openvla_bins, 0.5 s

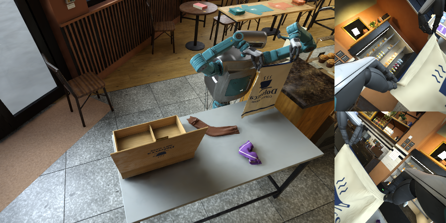R 575 -281 1260, 32 86 41, 62 14 -78, 0, tips 13 37 125, 23 49 125, 5 54 127. L 826 -344 1317, -3 95 32, 10 -32 94, 0, tips 14 -38 125, 23 -48 125, 5 -50 126. Base. Camera 1162, -2 -71 -70

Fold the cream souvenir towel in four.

127 128 132 128 128 128 0 128 128 128 128 128 128 128 128 128 127 128 132 128 128 128 1 128 128 128 128 128 128 128 128 128 128 128 128
